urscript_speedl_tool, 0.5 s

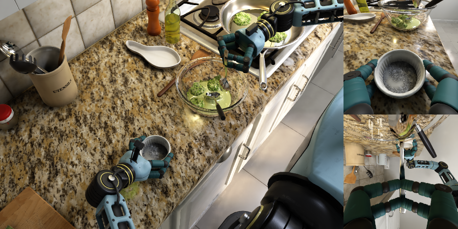R 136 615 598, -77 25 -58, 60 0 -80, 0, tips 19 -5 108, 19 5 108, -19 6 107, -19 -5 108. L -50 796 420, 48 53 70, 82 1 -57, 81, tips 19 47 130, 19 -50 132, -19 -48 131, -19 45 131. Camera 825, 0 82 57, 100 0 0

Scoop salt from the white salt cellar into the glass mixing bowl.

speedl(in_tool([0.000, 0.000, 0.000, 0.00, 0.00, 0.00]), a=5) # right
rq_move(255) # right
set_thumb([0.000, 0.000, 0.000]) # right
set_index([0.000, 0.000, 0.000]) # right
set_middle([0.000, 0.000, 0.000]) # right
set_ring([0.000, 0.000, 0.000]) # right
speedl(in_tool([0.000, 0.000, 0.000, 0.00, 0.00, 0.00]), a=5) # left
rq_move(104) # left
set_thumb([0.000, 0.000, 0.000]) # left
set_index([0.000, 0.000, 0.000]) # left
set_middle([0.002, 0.000, 0.000]) # left
set_ring([0.000, 0.000, 0.000]) # left
